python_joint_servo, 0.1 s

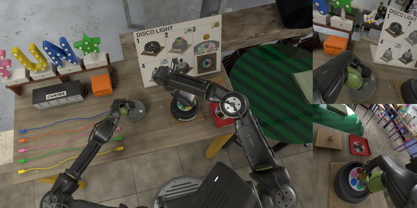R joints 105 -5 -118 51 116 -114 173, 505 -56 95, 1 0 -100, -56 -83 -1, 15, tips 13 32 124, 25 62 126, 6 63 125, -10 43 56, -22 42 51. L joints 64 67 -72 112 55 -30 92, 543 192 94, 22 -76 -61, -96 -28 0, 10, tips 15 -29 124, 15 -63 126, 6 -45 63, -10 -43 56, -22 -42 51. Torso joints 372. Base. Camera 81 135 1084, 41 -5 -91, -21 -98 -4
right.servo_j([1.834, -0.092, -2.055, 0.896, 2.022, -1.992, 3.023])
right.gripper.move(0.015)
right.move_thumb(0.013, 0.032, 0.124)
right.move_index(0.025, 0.062, 0.126)
right.move_middle(0.006, 0.063, 0.125)
right.move_ring(-0.010, 0.043, 0.056)
right.move_little(-0.022, 0.042, 0.051)
left.servo_j([1.122, 1.174, -1.253, 1.955, 0.967, -0.531, 1.609])
left.gripper.move(0.010)
left.move_thumb(0.015, -0.029, 0.124)
left.move_index(0.015, -0.063, 0.126)
left.move_middle(0.006, -0.045, 0.063)
left.move_ring(-0.010, -0.043, 0.056)
left.move_little(-0.022, -0.042, 0.051)
torso.move(0.372)
base.move(0.000, 0.000, 0.000)

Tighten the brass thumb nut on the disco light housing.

right.servo_j([1.840, -0.092, -2.053, 0.906, 2.012, -1.993, 3.003])
right.gripper.move(0.002)
right.move_thumb(0.015, 0.034, 0.123)
right.move_index(0.025, 0.061, 0.125)
right.move_middle(0.006, 0.062, 0.124)
right.move_little(-0.021, 0.041, 0.052)
left.servo_j([1.123, 1.174, -1.254, 1.955, 0.968, -0.531, 1.608])
left.gripper.move(0.000)
left.move_thumb(0.016, -0.040, 0.121)
left.move_index(0.017, -0.053, 0.123)
